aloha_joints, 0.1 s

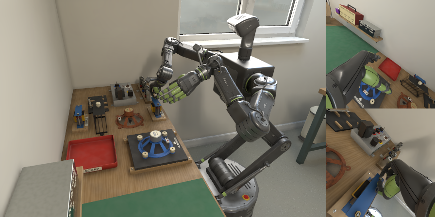R joints 107 33 -114 109 80 -104 148, 456 -212 89, 0 0 -100, 25 -97 0, 6, tips 17 31 106, 18 61 108, 6 44 64, -10 43 56, -22 41 51. L joints 81 48 -50 131 43 -103 133, 500 173 322, 66 -51 -56, -61 -79 1, 96, tips 15 12 123, 21 -106 124, 4 -106 125, -13 -107 122, -28 -104 102. Torso joints 317. Base. Camera 751 970 698, -25 -84 -49, -96 28 2
[1.418, 0.841, -0.872, 2.292, 0.742, -1.796, 2.314, 1.00, 0.015, 0.012, 0.123, 0.021, -0.106, 0.124, 0.004, -0.106, 0.125, -0.013, -0.107, 0.122, -0.028, -0.104, 0.102, 1.874, 0.568, -1.981, 1.897, 1.403, -1.814, 2.580, 0.07, 0.017, 0.031, 0.106, 0.018, 0.061, 0.108, 0.006, 0.044, 0.064, -0.010, 0.043, 0.056, -0.022, 0.041, 0.051, 0.317, 0.000, 0.000, 0.000]

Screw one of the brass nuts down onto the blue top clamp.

[1.419, 0.841, -0.872, 2.293, 0.743, -1.797, 2.314, 1.00, 0.015, 0.012, 0.123, 0.021, -0.106, 0.124, 0.004, -0.106, 0.125, -0.013, -0.107, 0.122, -0.028, -0.104, 0.102, 1.875, 0.568, -1.982, 1.899, 1.402, -1.814, 2.581, 0.07, 0.017, 0.032, 0.106, 0.017, 0.063, 0.108, 0.006, 0.043, 0.070, -0.010, 0.041, 0.063, -0.021, 0.039, 0.057, 0.317, 0.000, 0.000, -0.001]
